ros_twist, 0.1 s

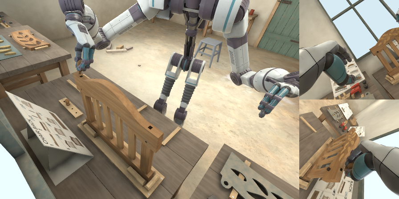R 681 -260 1113, 42 -7 -90, 26 97 4, 11, tips 22 42 152, 33 72 154, 9 75 154. L 462 474 1064, 73 -26 -63, -58 24 -77, 51, tips 21 -22 153, 33 -94 154, 9 -94 155. Base. Camera 1083 277 1465, -69 -33 -65, -49 87 7

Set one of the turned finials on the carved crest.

right_twist: {linear: {x: 0.012, y: -0.005, z: -0.005}, angular: {x: 0.15, y: 0.29, z: -0.07}}
right_gripper: {position: 0.000}
right_thumb: {thumb_x: 0.000, thumb_y: 0.000, thumb_z: 0.000}
right_index: {index_x: 0.000, index_y: 0.000, index_z: 0.000}
right_middle: {middle_x: 0.000, middle_y: 0.000, middle_z: 0.000}
left_twist: {linear: {x: 0.000, y: 0.000, z: 0.000}, angular: {x: 0.00, y: 0.00, z: 0.00}}
left_gripper: {position: 0.051}
left_thumb: {thumb_x: 0.000, thumb_y: 0.000, thumb_z: 0.000}
left_index: {index_x: 0.000, index_y: 0.000, index_z: 0.000}
left_middle: {middle_x: 0.000, middle_y: 0.000, middle_z: 0.000}
cmd_vel: {linear: {x: 0.000, y: 0.000}, angular: {z: 0.00}}
